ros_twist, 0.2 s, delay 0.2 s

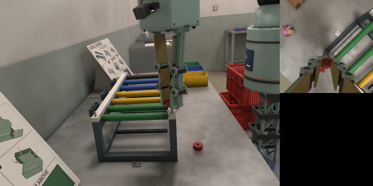R 592 791 182, 0 0 -100, 60 -80 0, 25. Base. Camera 599 1302 372, 13 -94 -32, -99 -10 -9

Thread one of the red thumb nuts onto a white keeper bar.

twist: {linear: {x: -0.001, y: 0.000, z: -0.021}, angular: {x: 0.00, y: 0.00, z: 0.00}}
gripper: {position: 0.000}
cmd_vel: {linear: {x: 0.000, y: 0.000}, angular: {z: 0.00}}
